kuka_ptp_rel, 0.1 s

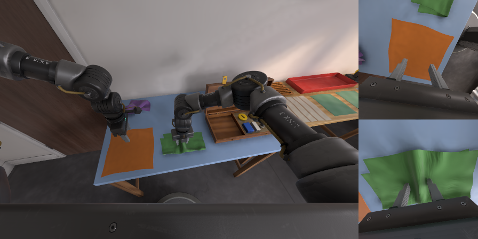R joints 85 0 -113 90 -67 -6 169, 457 -16 14, 0 0 -100, 20 -98 0, 45. L joints 112 33 -126 126 -61 2 98, 428 247 152, 0 0 -100, -98 -18 -1, 56. Torso joints 737. Base. Head 0 52. Camera 125 0 646, 62 0 -78, 0 -100 0

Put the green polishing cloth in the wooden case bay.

R: PTP_REL {A1 0.00, A2 0.08, A3 0.00, A4 0.10, A5 0.01, A6 -0.06, A7 0.01}
R: GRIP(38.8)
